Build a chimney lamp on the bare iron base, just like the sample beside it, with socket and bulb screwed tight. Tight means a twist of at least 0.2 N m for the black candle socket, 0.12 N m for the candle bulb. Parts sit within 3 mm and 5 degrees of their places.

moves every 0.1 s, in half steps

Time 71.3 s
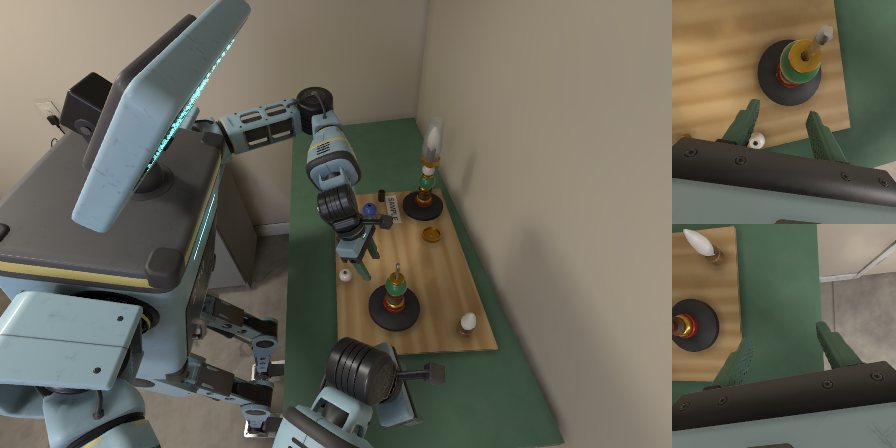C547 R519664291540591508519500402076e454627224 L508671366532594486458500409058e478606449

L443562553503494506500
L445562555503492504500
L445564553503492504500
L450560548501494504503
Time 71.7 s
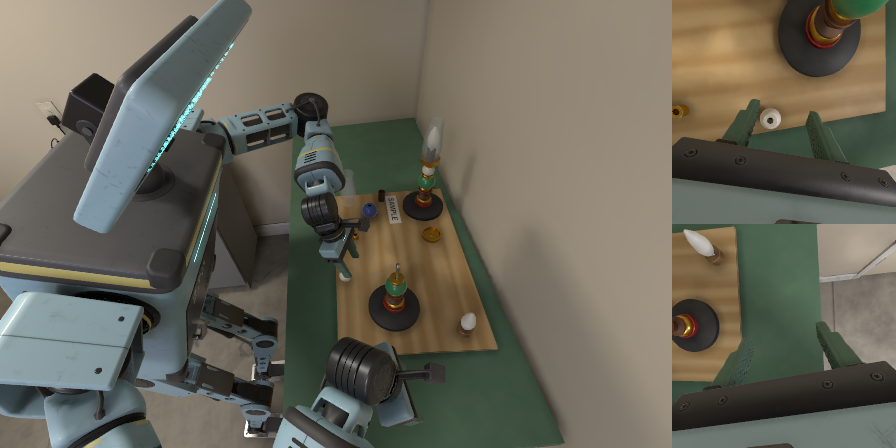C547 R519664291540591508519500402076e454627224 L494686379529595489464500407058e473614459

L462546535501496504500e478522526
L474530525500496502500e486510515
L488514510
L494506503
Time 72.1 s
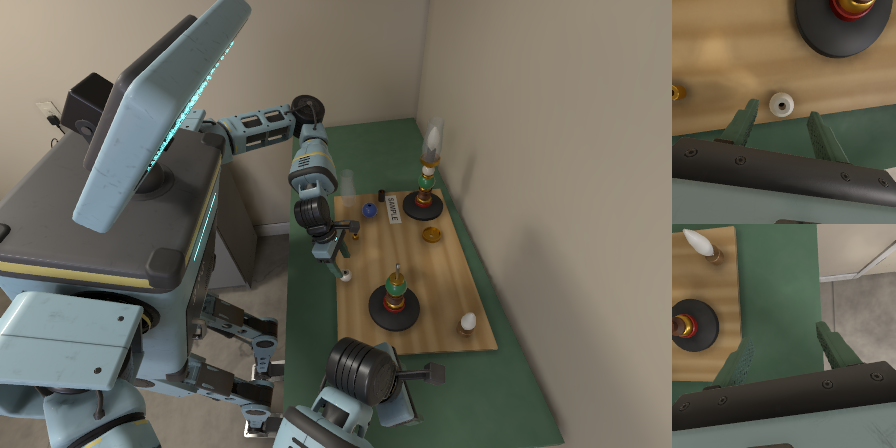C547 R519664291540591508519500402076e454627224 L489692384528595489466500406061e469617463

hold
hold
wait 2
L506520499
L508542499
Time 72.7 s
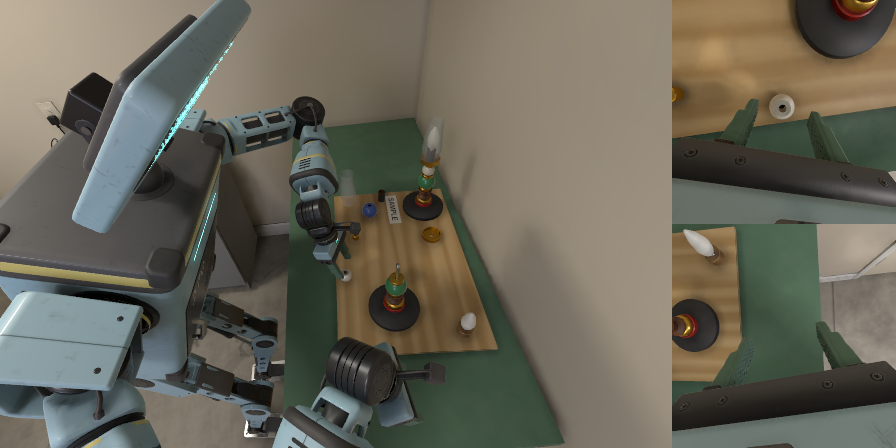C547 R519664291540591508519500402076e454627224 L489695384528595490466500406061e469618463

L506552499
L506550499502500500500
L502542500
L500528500500500500500
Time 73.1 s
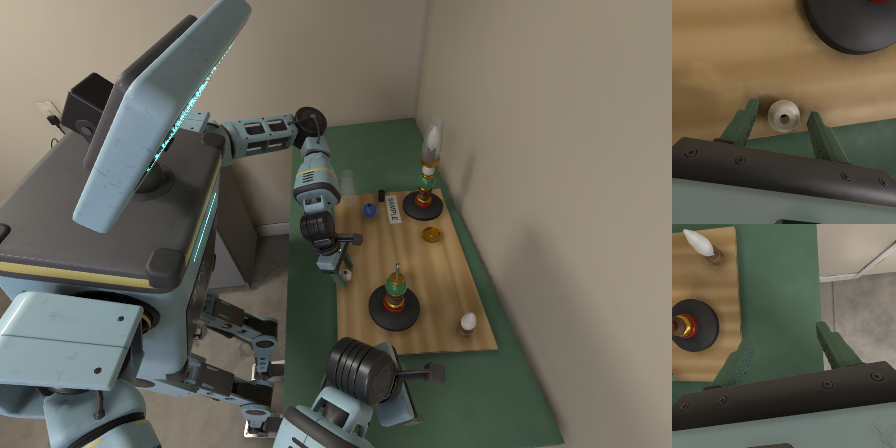C547 R519664291540591508519500402076e454627224 L490705384528595490466501406061e469625461

L500514500
hold
hold
L500498500500500500472
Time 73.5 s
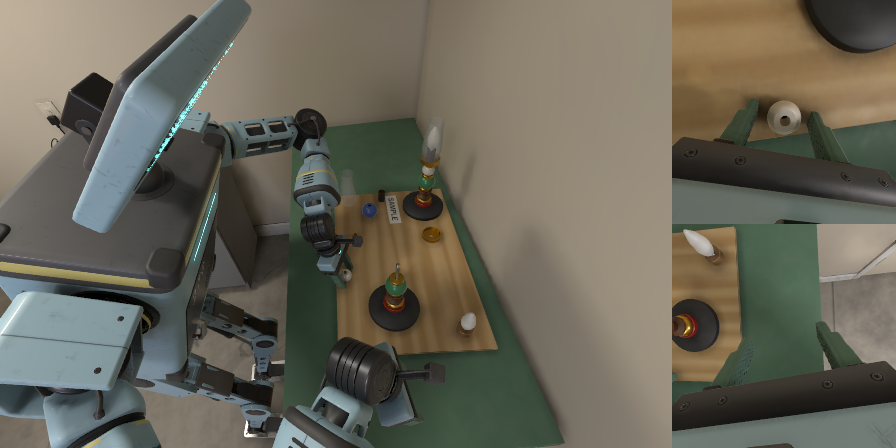C547 R519664291540591508519500402076e454627224 L490706383528595490466500406061e469626461

Le502492500
hold
hold
hold
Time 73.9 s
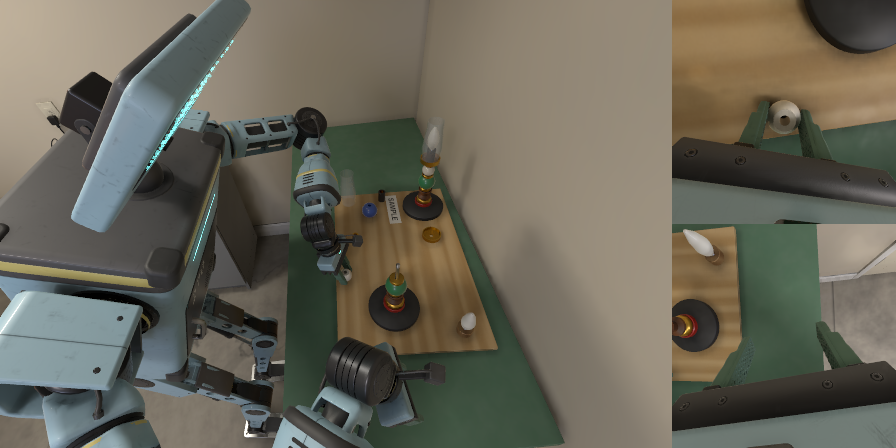C547 R519664291540591508519500402076e454627224 L490705384528595490466500406037e469625461

hold
L502476500500500500495
L503450495
L514424487500502500500e512454498
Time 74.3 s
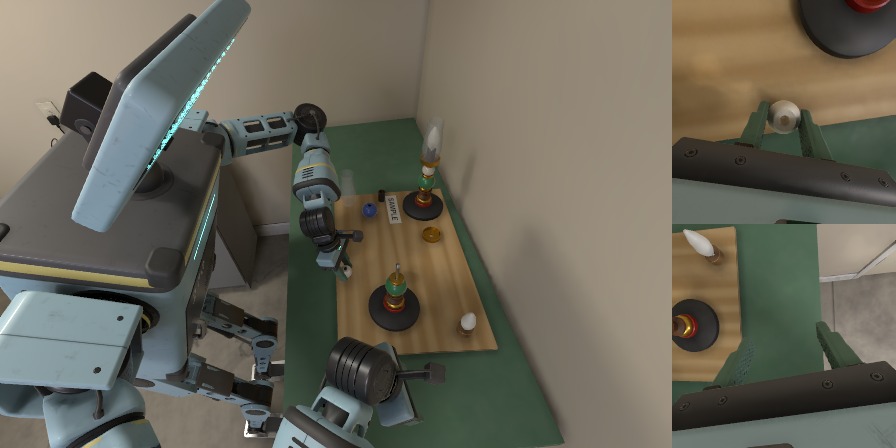C547 R520664291540591508519500402076e454627224 L491700383528595490466500406037e470622461

L525410479e519444491
L535408467500504500500e521444482
L543414458500506500500e523450469
L551416454500506500500e524450463
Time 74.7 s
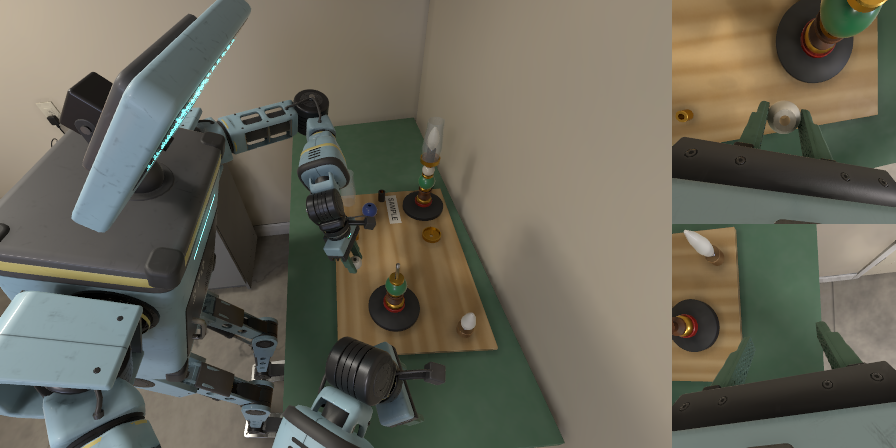C547 R519664291540591508519500402076e454627224 L499678375528595489463500407037e474611457

L553418454500506500500e523454459
L551420454500506500500e520458462
L550418452498504500500e518458456
L549420455500504500500
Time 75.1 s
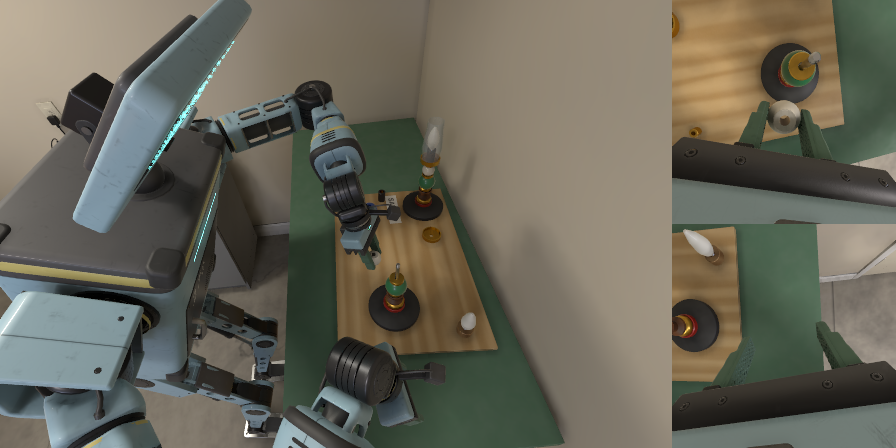C547 R519664291540591508519500402076e454627224 L511661365527596488459500409037e479601448

L545426459500506500500
L537442469
L525462479500502498500
L512480490
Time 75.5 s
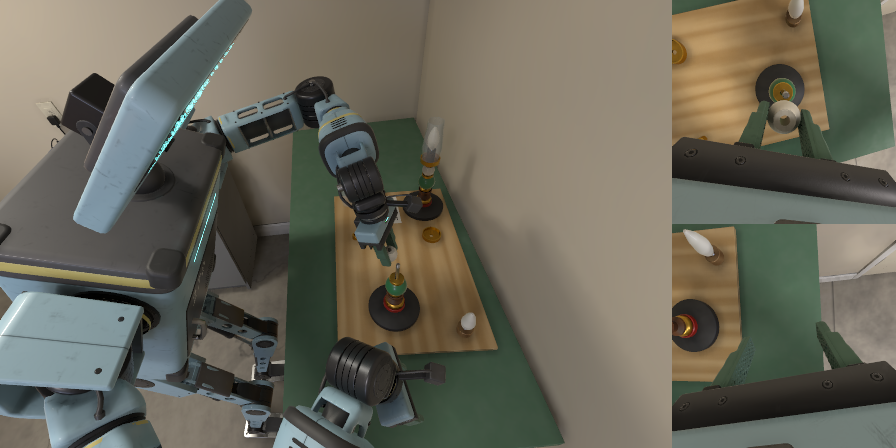C547 R520664291540591508519500402076e454627224 L517650359527595487457500410037e481595441

hold
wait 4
L500502502
hold
hold
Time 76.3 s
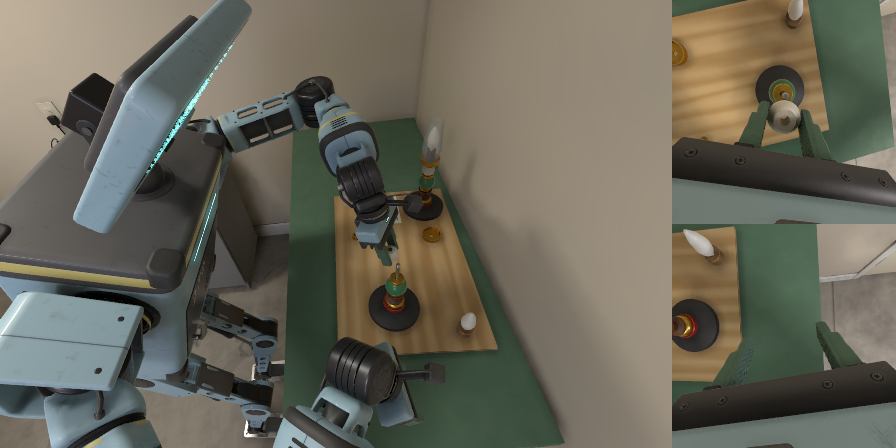C547 R519664291540591508519500402076e454627224 L518650359527595487457500410037e481595440

hold
L511504494
L521506490
L523508490
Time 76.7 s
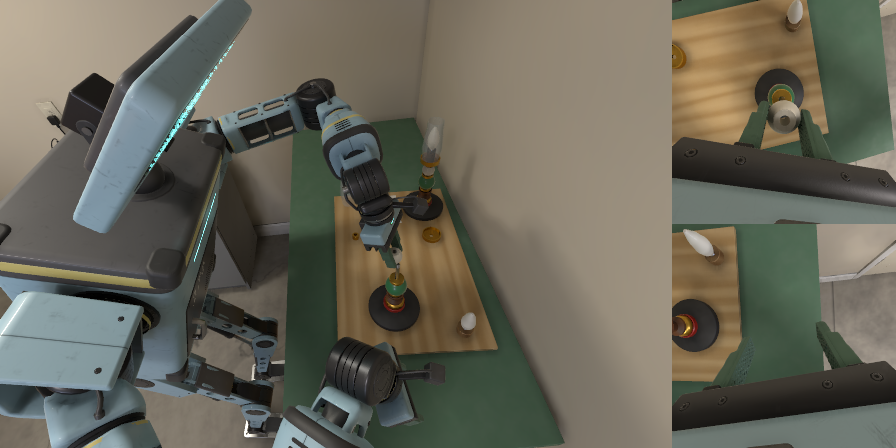C547 R519664291540591508519500402076e454627224 L520650358527595487457500410037e482595439

L519508492
L511508496
L504510497
L502512500
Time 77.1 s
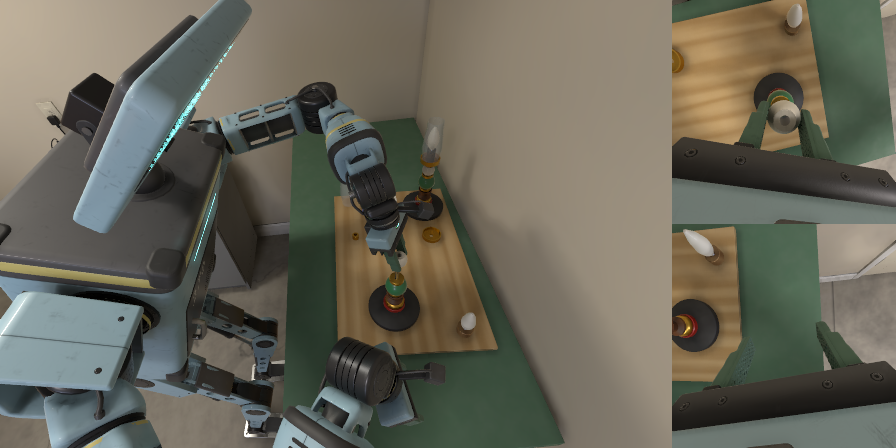C547 R519664291540591508519500402076e454627224 L523653357527595487457501410037e482597437

L500514500
L500522500
L500532500
L500546500
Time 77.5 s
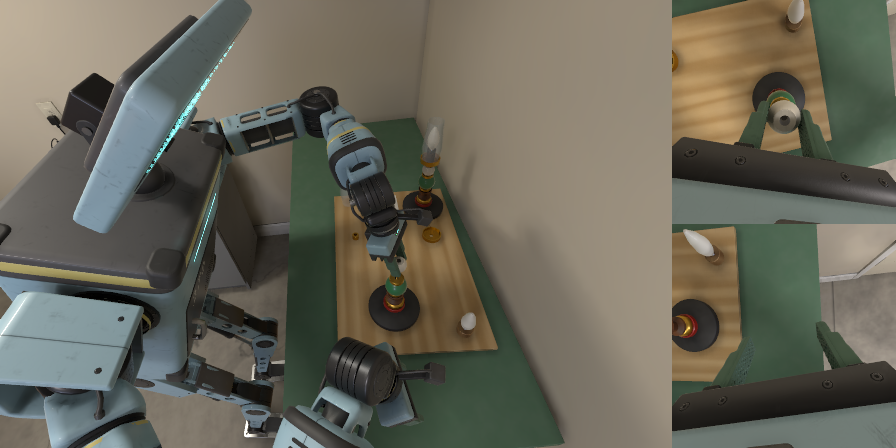C547 R519664291540591508519500402076e454627224 L523659357527595487457500410037e483600437

L500554500
L500548500e502518498
L500530500500500500523
L500514500
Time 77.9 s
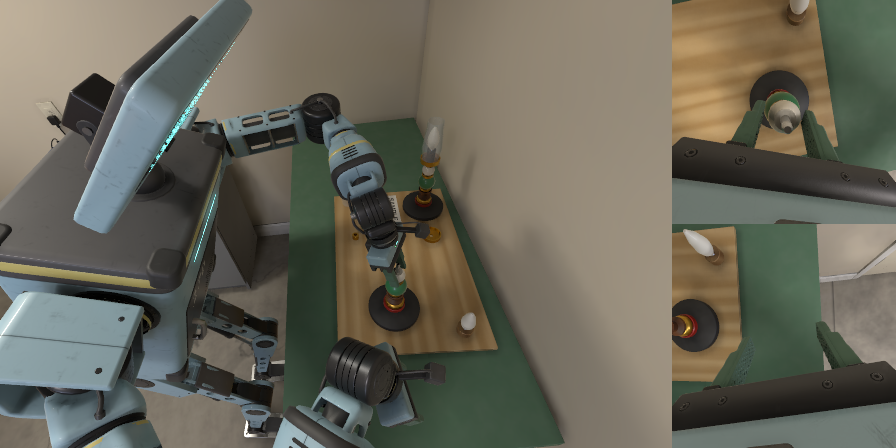C547 R520664291540591508519500402076e454627224 L523667357527595487457501410046e483604436

hold
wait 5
L500498500
hold
hold
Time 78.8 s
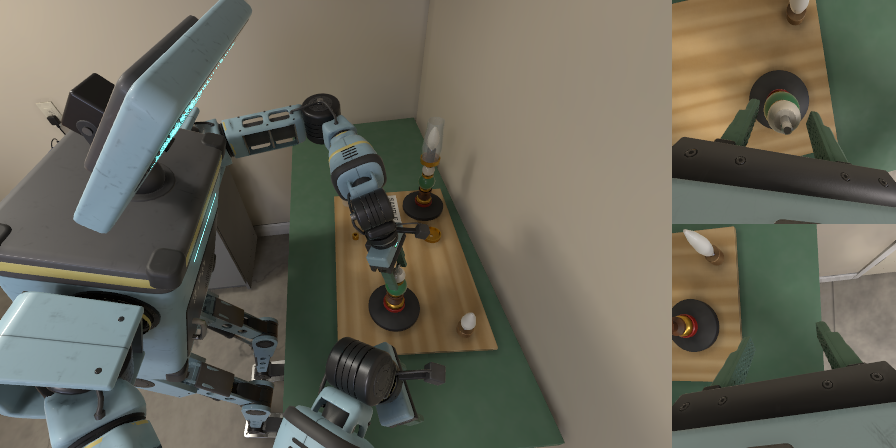C547 R519664291540591508519500402076e454627224 L523668357527595487457501410060e483604436

hold
L479492510
L460484524
L449486542500496500500
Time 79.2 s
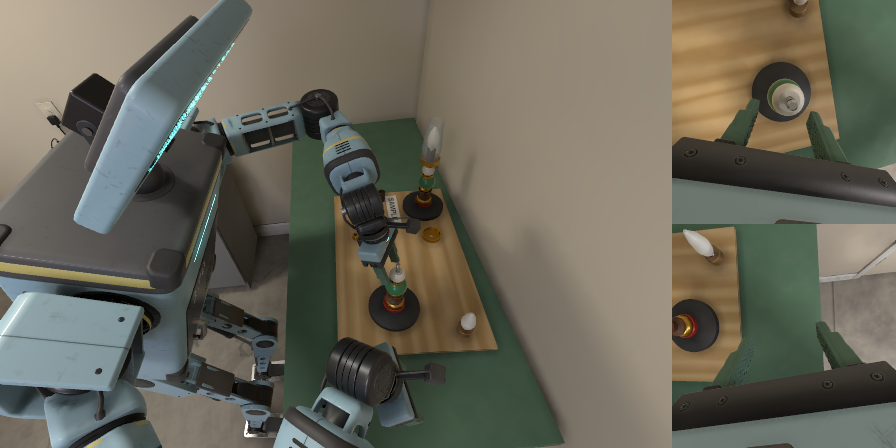C547 R520664291540591508519500402076e454627224 L517665360528595487457501410060e482603440

L446496559500490500497
L457516575500484500500
L469534589500480502497
L476546594500478502500e461518574
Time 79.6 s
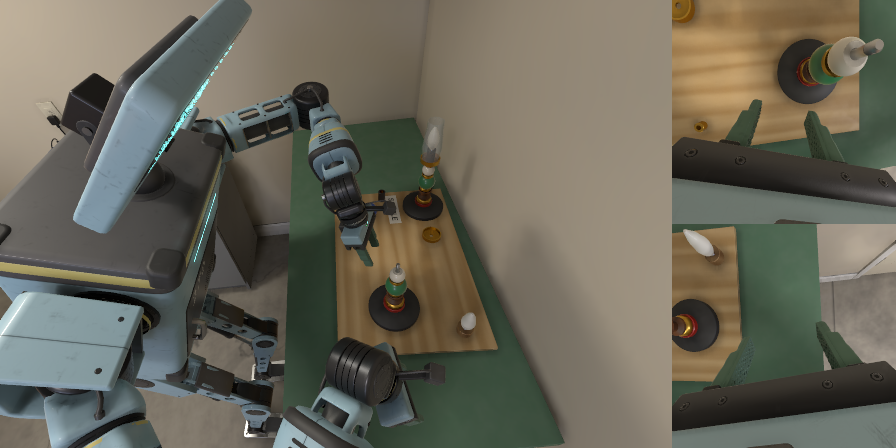C547 R519664291540591508519500402076e454627224 L508670378529595491469500405054e476604455

L481548595500476500497e456516571
L481546595500476500500e451518568
L479546595500476500497e447522567
L479546595500476500500e444524561
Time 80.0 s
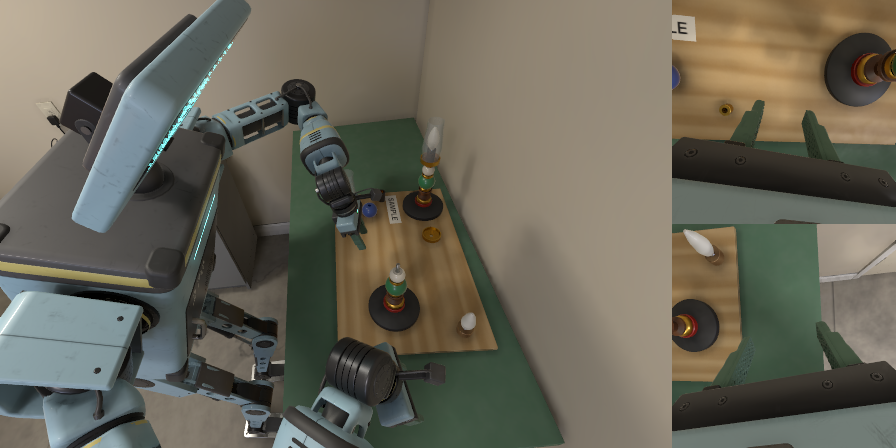C547 R519665291540591508519500402076e454627224 L504680399530595496487500401048e465608470

L481546595500476500497e441520557
L482544591500478500500e440516552
L481542585502480502500e445514545
L485532566502484500500e457510532
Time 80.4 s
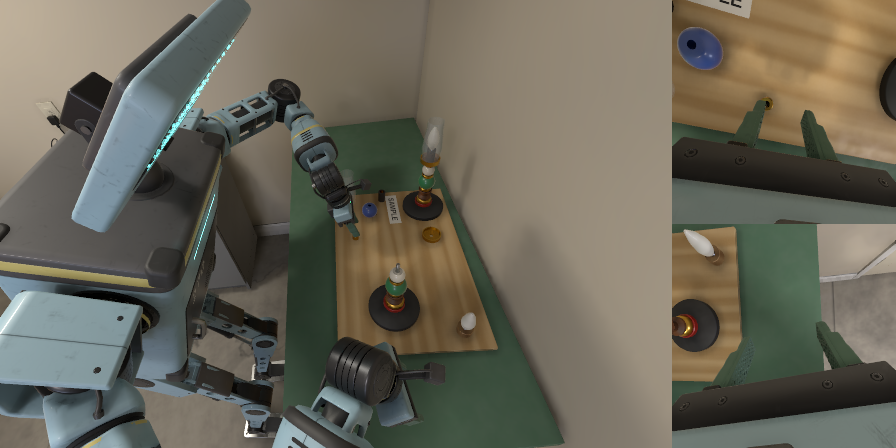C547 R519664291540591508519500402076e454627224 L500688416530595501502500400045e452612482

L490524545500488500500
L496510523
hold
hold
hold
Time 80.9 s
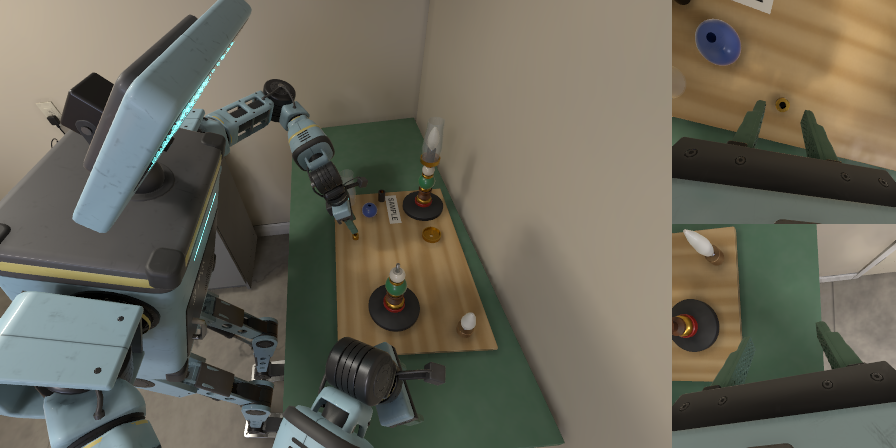C547 R519664291540591508519500402076e454627224 L498692422530595502507500400045e447613485

L504520499
L506540499
L506552501
L506552501
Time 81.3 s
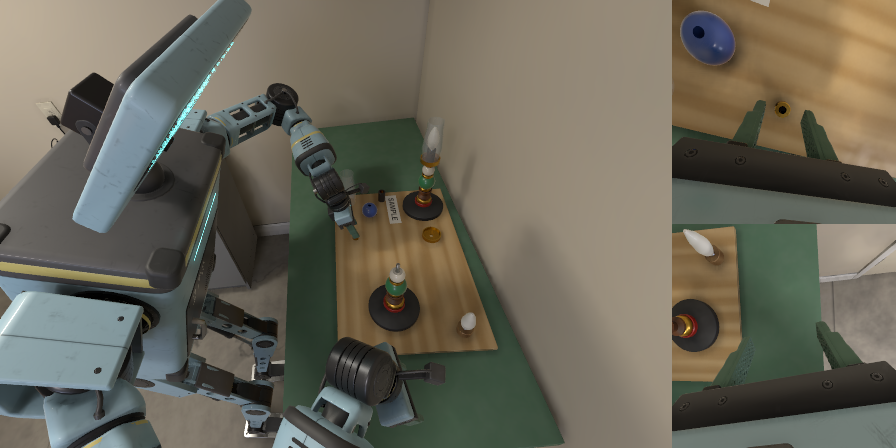C547 R519664291540591508519500402076e454627224 L499697422530595502507500400045e449617483

L502540500
L500526498e507508493
L500514500e505500495
hold
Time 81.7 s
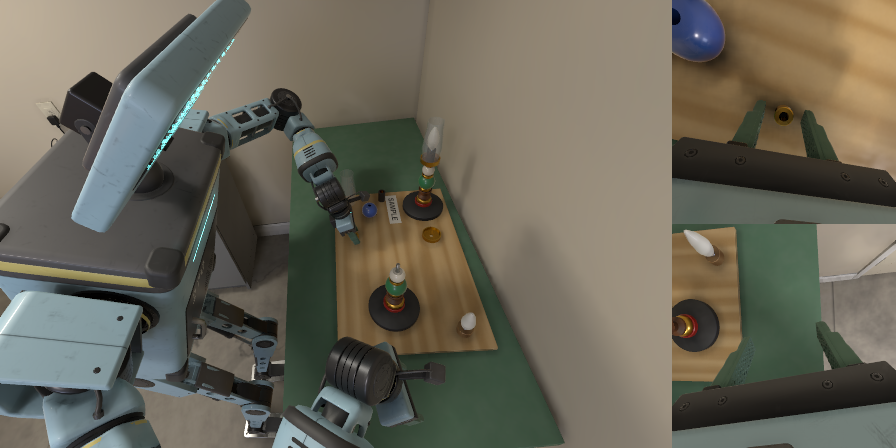C547 R519664291540591508519500402076e454627224 L500705422530595502507500400045e450619482

hold
L500500500500500500472
hold
hold
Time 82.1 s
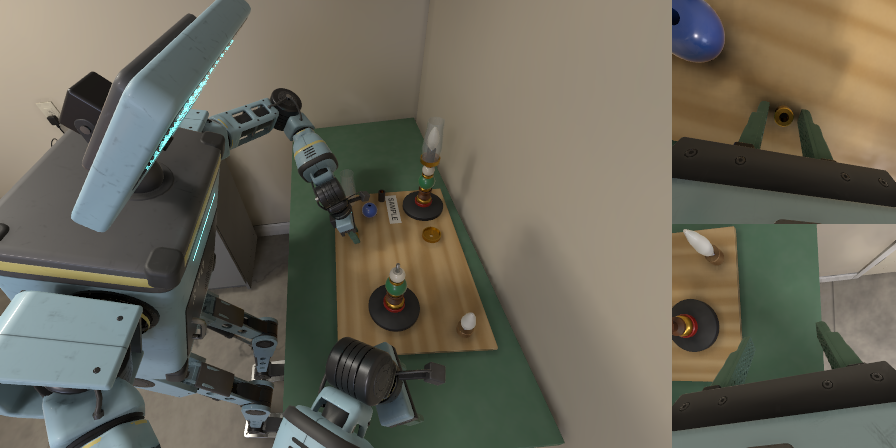C547 R519664291540591508519500402076e454627225 L500705422530595502507500400030e450619482

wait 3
L500498500500500500495
hold
L500500500
hold
hold
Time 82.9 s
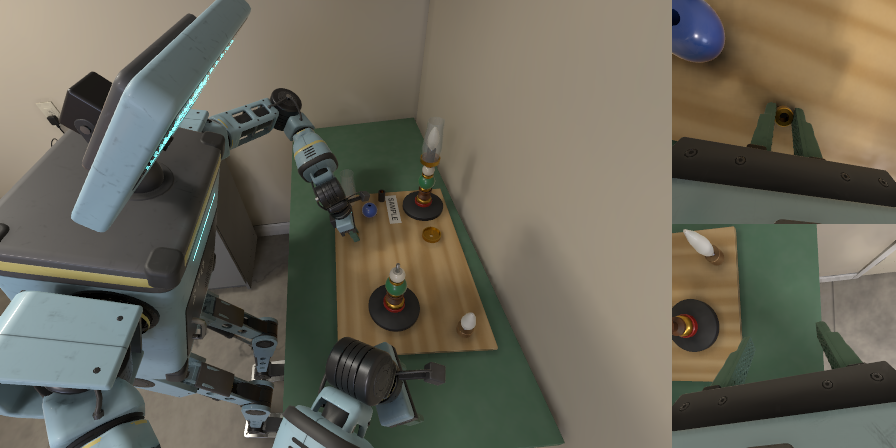C547 R519664291540591508519500402076e454627225 L500705422530595502507500400021e450619482

hold
hold
L500476498
L501450494
L506430477500504500500
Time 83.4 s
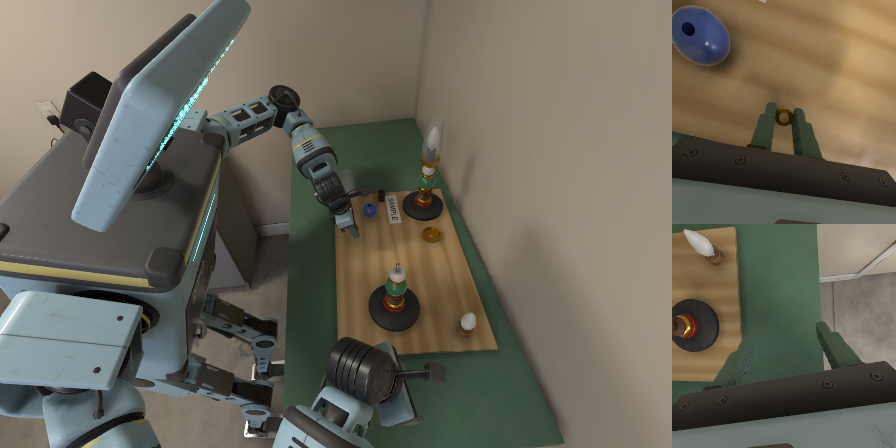C547 R519664291540591508519500402076e454627225 L500698421531595502507500400021e450617483

L513420457500506500500
L519424438500510500500e542468472
L523434425500512500500e555468457
L523440416500512500500e558470451
